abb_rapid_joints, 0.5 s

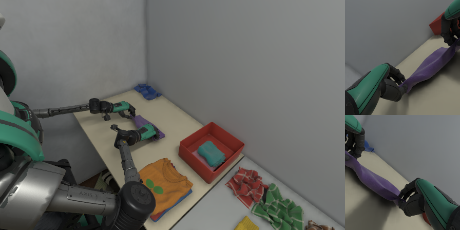R joints 50 31 -88 99 -17 -61 90, 515 -12 49, 43 6 -90, 89 14 44, 4, tips 15 42 122, 21 61 125, 4 61 126, -13 56 122, -28 57 110. L joints -2 28 -18 109 -2 -35 31, 512 191 51, 43 -5 -90, -90 11 -43, 2, tips 18 -43 121, 21 -60 125, 4 -58 125, -12 -54 122, -28 -56 109. Torso joints 311. Base. Camera 166 -516 707, 54 55 -63, 76 -65 8
T_ROB_R: MoveAbsJ [50.3,30.9,-87.8,99.1,-16.6,-61.0,90.0], vmax, fine, tool0;
T_ROB_R: g_MoveTo 4.0;
T_ROB_R: Set_thumb [14.7,41.9,121.9];
T_ROB_R: Set_index [21.2,60.5,125.3];
T_ROB_R: Set_middle [3.8,61.3,126.1];
T_ROB_R: Set_ring [-12.8,55.9,121.9];
T_ROB_R: Set_little [-27.6,56.7,109.5];
T_ROB_L: MoveAbsJ [-1.7,28.4,-18.2,108.5,-2.4,-35.0,31.1], vmax, fine, tool0;
T_ROB_L: g_MoveTo 1.7;
T_ROB_L: Set_thumb [18.4,-42.5,121.3];
T_ROB_L: Set_index [21.1,-59.9,125.1];
T_ROB_L: Set_middle [3.9,-58.5,124.8];
T_ROB_L: Set_ring [-12.2,-54.2,121.6];
T_ROB_L: Set_little [-28.0,-56.3,109.3];
Set_torso [311.2];
Set_base [0.0,0.0,0.0];

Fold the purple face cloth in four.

T_ROB_R: MoveAbsJ [44.9,33.2,-89.9,105.6,-25.1,-66.4,93.2], vmax, fine, tool0;
T_ROB_R: g_MoveTo 0.0;
T_ROB_R: Set_thumb [17.1,52.2,118.0];
T_ROB_R: Set_index [20.6,50.6,121.9];
T_ROB_R: Set_middle [4.1,55.1,123.5];
T_ROB_R: Set_ring [-12.6,55.8,122.1];
T_ROB_R: Set_little [-27.5,56.7,109.5];
T_ROB_L: MoveAbsJ [-13.6,27.6,-14.8,114.9,-9.9,-30.0,34.5], vmax, fine, tool0;
T_ROB_L: g_MoveTo 0.0;
T_ROB_L: Set_thumb [16.8,-51.5,117.8];
T_ROB_L: Set_index [20.6,-50.5,121.8];
T_ROB_L: Set_middle [3.8,-55.1,122.8];
T_ROB_L: Set_ring [-12.3,-54.2,121.7];
Set_torso [310.1];
Set_base [0.1,0.2,0.0];
